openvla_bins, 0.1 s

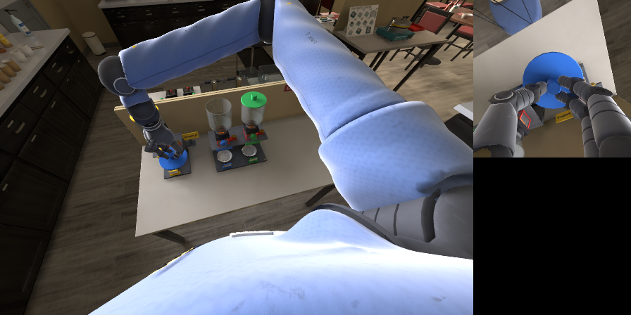R -287 -15 699, 0 52 85, -97 -21 13, 15, tips 0 -20 176, 15 20 178, -15 17 178. Base. Head -15 56. Camera 931, 0 -56 -83

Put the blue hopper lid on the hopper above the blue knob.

137 114 122 128 128 128 1 128 128 128 128 128 128 128 128 128 128 128 128 128 128
